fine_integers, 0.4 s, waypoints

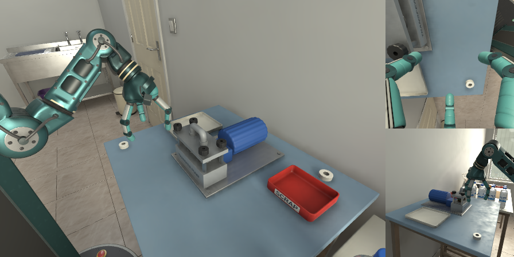R 272 318 136, 0 0 -100, -97 -26 0, 108, tips 0 -62 153, 54 31 152, -54 31 152. Base. Camera 591 -112 435, -32 79 -52, 94 33 -6
27186,31798,13576,-24902,19093,-34,10792,0,-6157,15266,5420,3129,15201,-5423,3131,15200,0,0,0

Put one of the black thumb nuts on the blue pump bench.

26985,31614,15371,-24908,19103,-42,10858,0,-6180,15264,5264,3047,15247,-5265,3048,15247,-2,0,1
